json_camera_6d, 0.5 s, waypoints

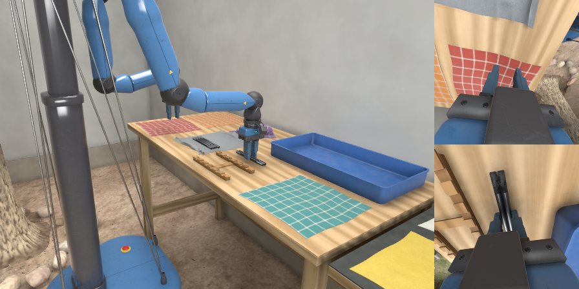R 135 45 1289, -2 95 32, 84 -16 52, 23. L -220 -142 1595, -2 94 33, -84 16 -52, 33. Base. Camera 478, 1 -95 -32
{"right": {"position": [0.135, 0.045, 1.289], "rotation": [-0.542, -0.282, 0.792, 0.840, -0.161, 0.518], "gripper": 0.023}, "left": {"position": [-0.220, -0.142, 1.595], "rotation": [0.542, 0.287, -0.790, -0.840, 0.164, -0.516], "gripper": 0.033}, "base": [0.000, 0.000, 0.000]}

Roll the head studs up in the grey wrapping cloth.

{"right": {"position": [0.131, 0.016, 1.286], "rotation": [-0.542, -0.281, 0.792, 0.840, -0.162, 0.518], "gripper": 0.000}, "left": {"position": [-0.221, -0.142, 1.595], "rotation": [0.542, 0.286, -0.790, -0.840, 0.164, -0.517], "gripper": 0.033}, "base": [0.000, 0.000, 0.000]}
